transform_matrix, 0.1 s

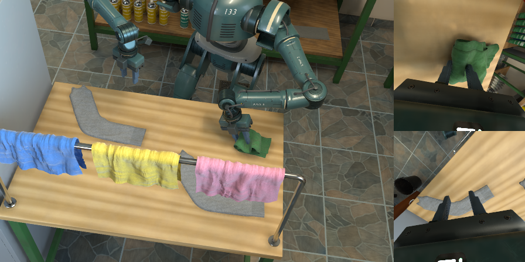R 447 -178 974, 0 0 -100, 17 99 0, 44. L 390 280 822, -4 42 -91, -8 90 42, 33. Base. Camera 1440 508 2210, -57 -23 -79, -45 89 7
right matrix: -0.986 0.166 0.001 0.447 0.166 0.986 0.003 -0.178 -0.001 0.003 -1.000 0.974; gripper: 0.044
left matrix: -0.996 -0.081 -0.043 0.390 -0.092 0.904 0.418 0.280 0.005 0.421 -0.907 0.822; gripper: 0.033
base: 0.000 0.000 0.000

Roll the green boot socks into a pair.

right matrix: -0.986 0.166 0.001 0.447 0.166 0.986 0.003 -0.178 0.000 0.003 -1.000 0.974
left matrix: -0.996 -0.081 -0.043 0.390 -0.092 0.884 0.458 0.282 0.001 0.460 -0.888 0.822; gripper: 0.030
